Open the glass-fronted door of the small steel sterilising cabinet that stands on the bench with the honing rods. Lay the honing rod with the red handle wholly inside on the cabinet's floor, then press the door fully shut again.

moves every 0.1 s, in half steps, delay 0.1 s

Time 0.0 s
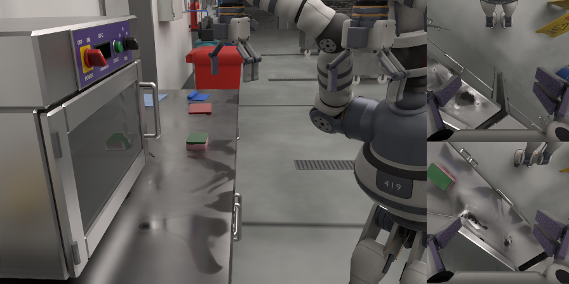C520 R513544495500600500567500425120e572517478 L576544440500600500567500426120e628516408

hold
R487512501496506500500
R464530503491518501477
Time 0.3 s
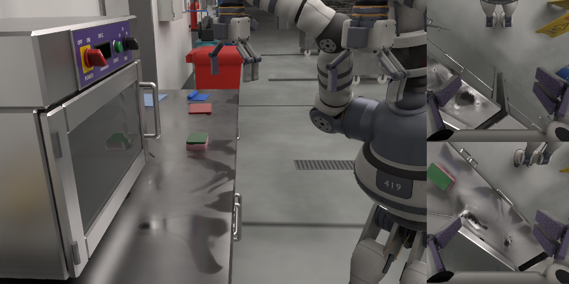C520 R513545495500600499566499425120e571517478 L577544440500600500567500426120e628516408

R439550509483530504500
R418562513477538510463
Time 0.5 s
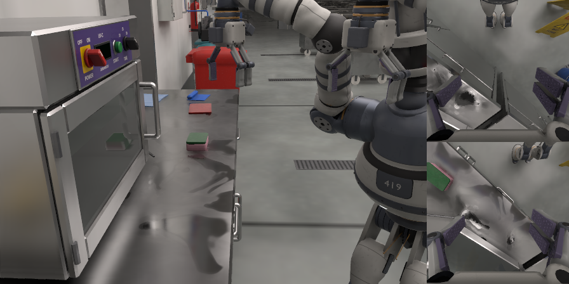C520 R507549496499600494558496419096e567517479 L576544440500600500567500426120e628516408

R403564523472540521500e454508514
R397558533470538533464e455516504
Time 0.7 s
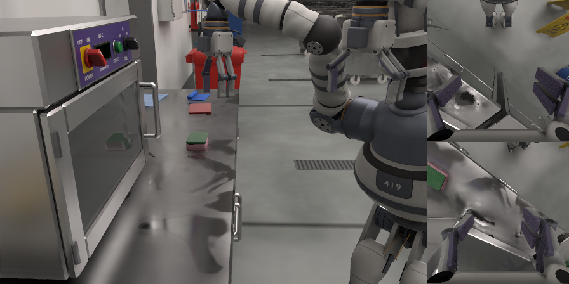C520 R495557498489598484545490411070e562518480 L576544440500600500567500426120e628516408

R400540543474530546500e461524491
R407518552480520557500e465528484
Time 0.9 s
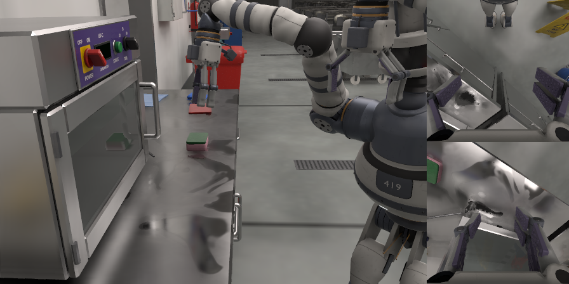C520 R488561501477595478539488409050e558520480 L576544440500600500567500426120e628516408

R418502556488508560500e469528486
R432494555493498557500e472522496
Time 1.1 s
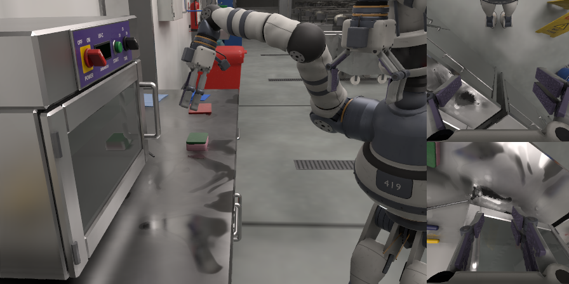C520 R480561507459587474537490408050e554523479 L576544440500600500567500426120e628516408

R447492544498490549500e478510507
R461498530502488535500
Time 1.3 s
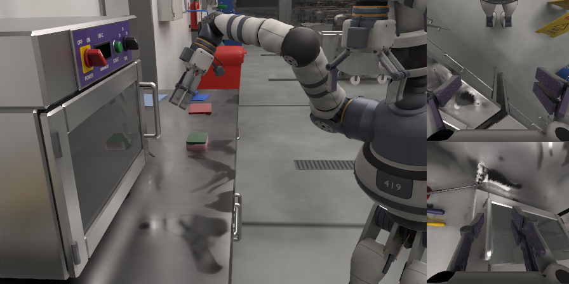C520 R474561511446579471541495409050e551524480 L576544440500600500567500426120e628516408

R476500517503490520500
R489500506501496509500
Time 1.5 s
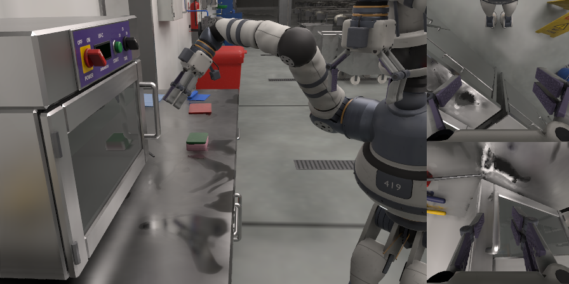C520 R471561513441575470545499411050e550524481 L576544440500600500567500426120e628516408

hold
hold
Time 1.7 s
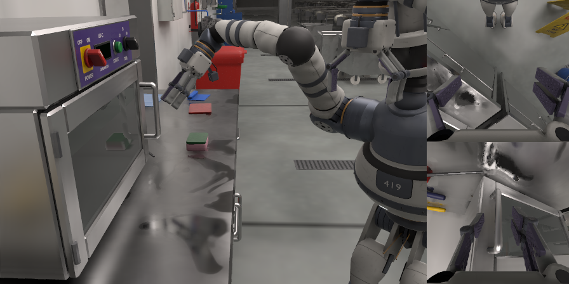C520 R471561513440574469545500411050e550524481 L576544440500600500567500426120e628516408

R500500500
R496504499500498500500
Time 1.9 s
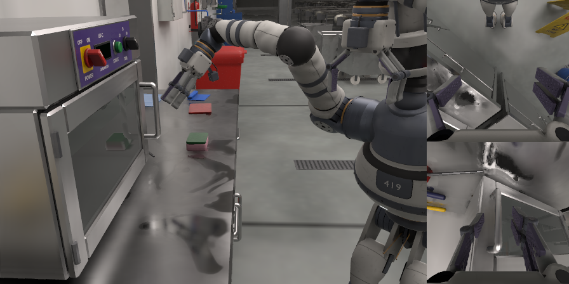C520 R471561513440574469545500411050e550524481 L576544440500600500567500426120e628516408

R485516494500490500500
R473530487500480500500
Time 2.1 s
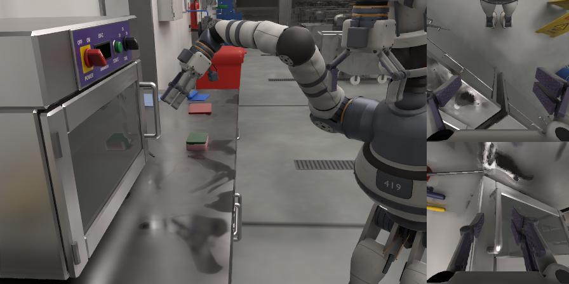C520 R470562513441574468548500412050e549524482 L577544440500600500567500426120e628516408

R462542481500472500500
R461546479499470502500
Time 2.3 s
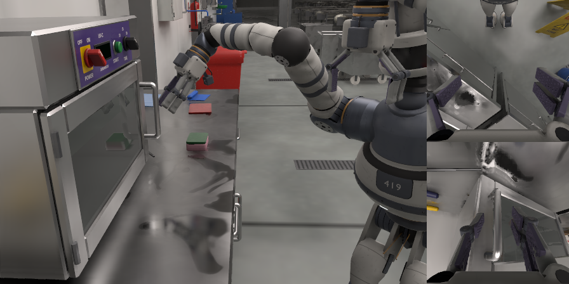C520 R466566511444574463556500417050e546525485 L576544440500600500567500426120e628516408

R466542478499474502500e462518522
R475536482499478502500e468518516
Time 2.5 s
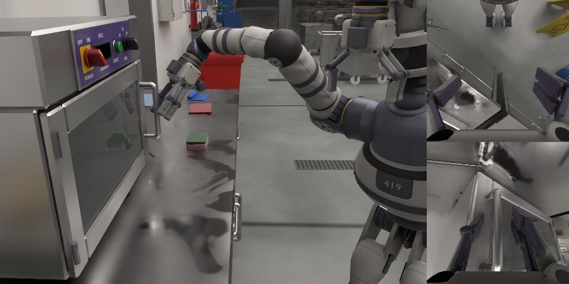C520 R462570509448574457563500423050e542526488 L576544440500600500567500426120e628516408

R485520488
R495508496
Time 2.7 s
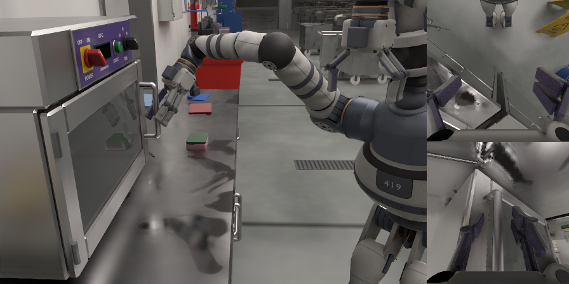C520 R461573508450574455567500426050e539528489 L576544440500600500567500426120e628516408

hold
R498500499500500500460
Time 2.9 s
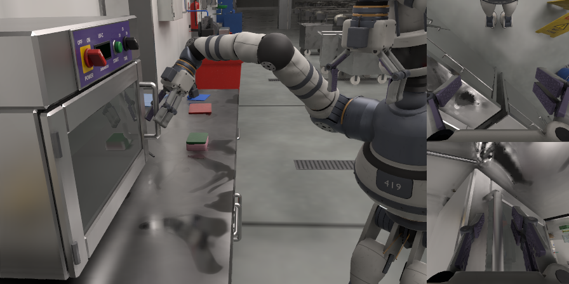C520 R461573508450574454567500426050e540528489 L577544440500600500567500426120e628516408

R498500499500500500460
R498500499500500500460
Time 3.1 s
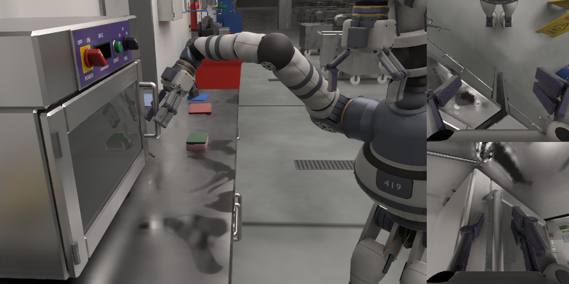C520 R461573508450574454567500426050e539528489 L577544440500600500567500426120e628516408

hold
hold
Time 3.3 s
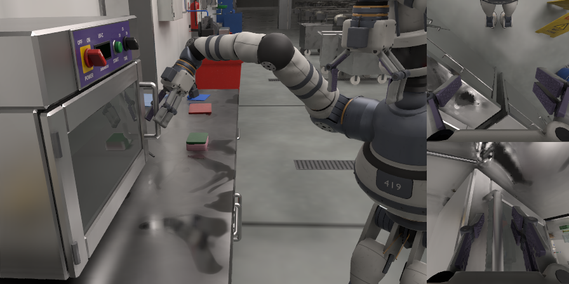C520 R461573507450574455567500426039e540528489 L576544440500600500567500426120e628516408

R500502500500498500460
R502500501500500500472
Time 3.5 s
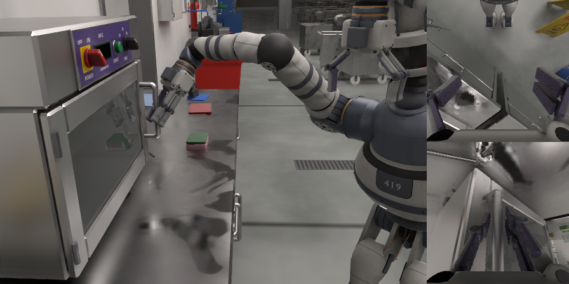C520 R460573508450574454567500426015e539528489 L576544440500600500567500426120e628516408

hold
R504500500502500501500
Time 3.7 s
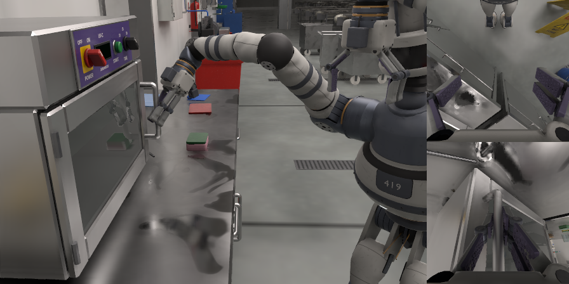C520 R461573508450574454567499426015e539528489 L576544440500600500567500426120e628516408

R516500498502496501500
R534500494502494501500
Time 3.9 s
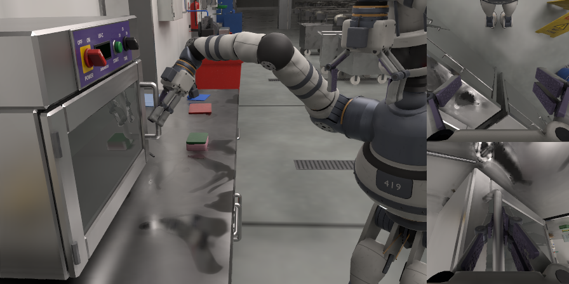C520 R461573507450573454567499426015e540527489 L576544440500600500567500426120e628516408

R558500488502490501500
R579500483504488500500e541486471
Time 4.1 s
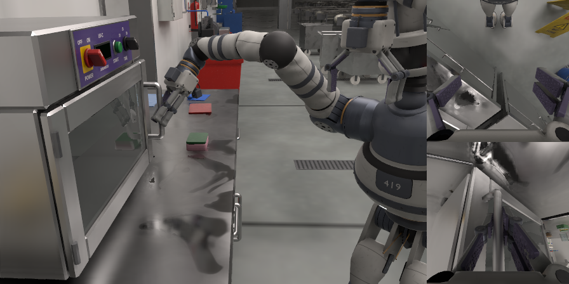C520 R468573506451573452569499428015e543525487 L576544440500600500567500426120e628516408

R595500477504484500500e550486464
R601500472504482500500e557486462
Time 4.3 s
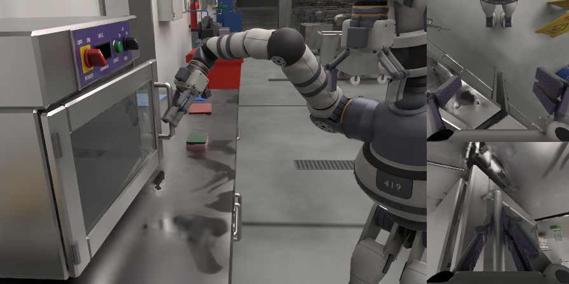C520 R475573505452573450572499430015e548524483 L576544440500600500567500426120e628516408

R603500467504482500500e562486462
R597500465505482498500e560492461
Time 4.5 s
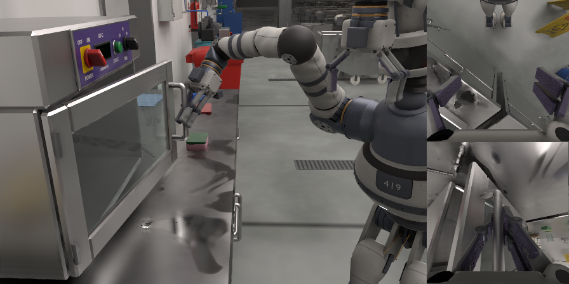C520 R488573501455572448576499435015e554522480 L576544440500600500567500426120e628516408

R583500468505484498500e547504460
R561500474503486499500e528514466
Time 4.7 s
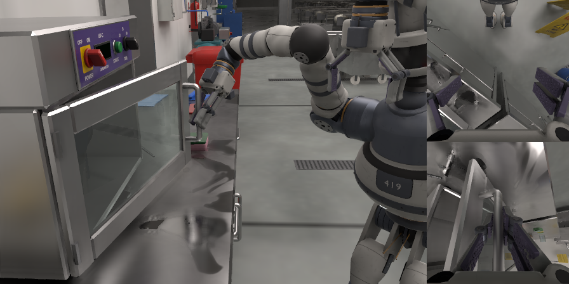C520 R494573498457573446578499437015e560522476 L576544440500600500567500426120e628516408

R534500485503490499500e512514479
hold
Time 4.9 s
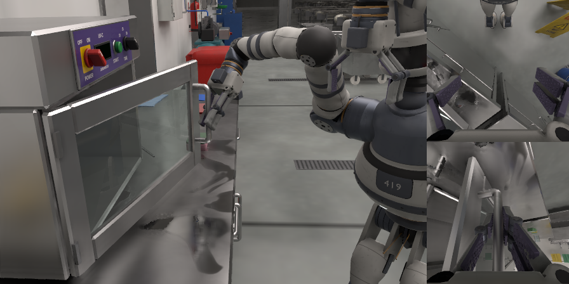C520 R498573496459573445579499439015e561524474 L576544440500600500567500426120e628516408

hold
hold
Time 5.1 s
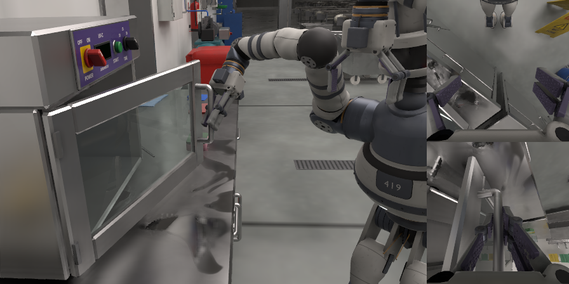C520 R499573496460573445580498440015e561524474 L576544440500600500567500426120e628516408

R499500502504498501526
hold
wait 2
